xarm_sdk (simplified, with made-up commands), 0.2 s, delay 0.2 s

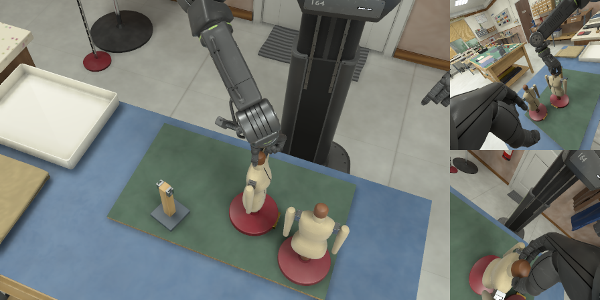R 530 -138 289, 22 -6 -97, -93 29 -23, 28, tips 12 19 104, 20 58 105, 5 59 105, -9 34 55, -18 33 50. L 433 189 464, -18 -26 -95, -82 57 0, 24, tips 12 -14 104, 13 -64 106, 5 -37 62, -8 -34 56, -18 -33 50. Base. Camera 1134 -91 1149, -57 -12 -81, -20 98 0
right.set_servo_cartesian([530.4, -138.3, 288.6, -166.9, 0.2, -107.2])
right.set_gripper_position(293)
right.move_thumb(12.3, 18.5, 104.4)
right.move_index(19.7, 58.5, 105.2)
right.move_middle(5.3, 59.2, 104.9)
right.move_ring(-8.5, 33.8, 55.3)
right.move_little(-17.9, 32.7, 49.9)
left.set_servo_cartesian([432.8, 189.4, 464.3, -179.9, -18.2, -125.1])
left.set_gripper_position(253)
left.move_thumb(12.4, -14.0, 104.4)
left.move_index(12.8, -64.5, 105.6)
left.move_middle(5.4, -36.7, 62.3)
left.move_ring(-8.2, -33.7, 55.7)
left.move_little(-18.2, -33.2, 50.0)
base.move(0.0, 0.0, 0.0)

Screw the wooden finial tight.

right.set_servo_cartesian([530.9, -138.0, 287.9, -166.7, -0.1, -153.0])
right.set_gripper_position(101)
right.move_thumb(14.2, 41.5, 97.4)
right.move_index(19.0, 47.0, 102.4)
right.move_middle(4.4, 48.4, 101.4)
right.move_ring(-8.6, 33.8, 52.3)
right.move_little(-17.9, 32.7, 47.9)
left.set_servo_cartesian([432.7, 189.2, 464.3, -179.9, -18.2, -125.1])
left.set_gripper_position(258)
left.move_thumb(12.5, -14.1, 104.4)
left.move_index(12.9, -63.9, 105.6)
left.move_middle(5.4, -36.7, 62.4)
left.move_ring(-8.2, -33.8, 55.8)
left.move_little(-18.1, -33.2, 50.1)
